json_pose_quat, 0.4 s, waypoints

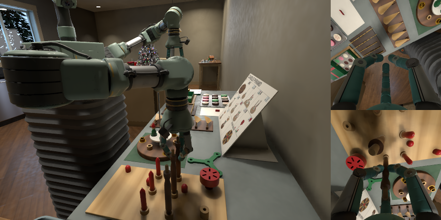R 531 -225 103, 0 0 -100, -77 64 0, 10, tips 0 -13 146, 11 6 147, -11 6 146. L 423 296 322, 0 0 -100, -1 -100 0, 14, tips 0 15 147, 13 -8 147, -13 -8 147. Base. Camera 614 -660 401, -24 91 -33, 97 24 -4
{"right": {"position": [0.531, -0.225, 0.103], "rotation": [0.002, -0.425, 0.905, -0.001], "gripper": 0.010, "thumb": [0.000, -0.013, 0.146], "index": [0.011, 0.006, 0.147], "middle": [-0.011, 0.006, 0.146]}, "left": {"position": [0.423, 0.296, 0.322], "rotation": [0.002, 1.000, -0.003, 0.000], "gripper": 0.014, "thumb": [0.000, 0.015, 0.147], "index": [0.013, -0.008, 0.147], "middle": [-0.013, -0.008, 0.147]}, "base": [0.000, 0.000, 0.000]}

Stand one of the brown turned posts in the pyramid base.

{"right": {"position": [0.531, -0.221, 0.123], "thumb": [0.000, 0.007, 0.134], "index": [-0.015, -0.008, 0.127], "middle": [0.014, -0.008, 0.127]}, "left": {"index": [0.013, -0.008, 0.146], "middle": [-0.013, -0.008, 0.146]}}
